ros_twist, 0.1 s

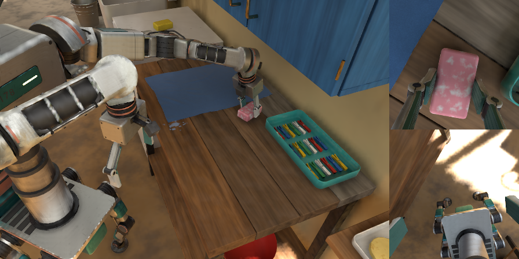R 495 10 210, 0 0 -100, 0 -100 0, 144. L 671 560 40, 11 26 -96, 92 -40 0, 54. Camera 841 -386 792, -30 67 -68, 92 40 0

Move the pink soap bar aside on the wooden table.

right_twist: {linear: {x: 0.000, y: -0.001, z: 0.000}, angular: {x: 0.00, y: 0.00, z: 0.00}}
right_gripper: {position: 0.144}
left_twist: {linear: {x: 0.004, y: 0.003, z: -0.009}, angular: {x: 0.00, y: 0.00, z: 0.00}}
left_gripper: {position: 0.040}
